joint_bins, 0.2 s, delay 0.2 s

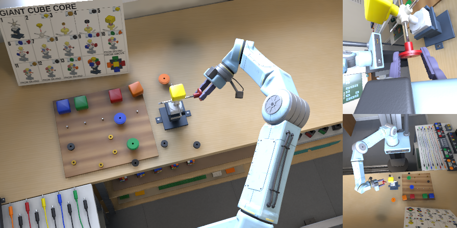R joints 38 71 35 65 -27 117 -120, 585 -96 165, -42 79 -44, 70 -1 -71, 40. Torso joints 553. Base. Camera 82 234 1336, 36 -16 -92, -28 -96 6

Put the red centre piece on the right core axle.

128 128 128 128 128 128 128 103 128 128 128 128
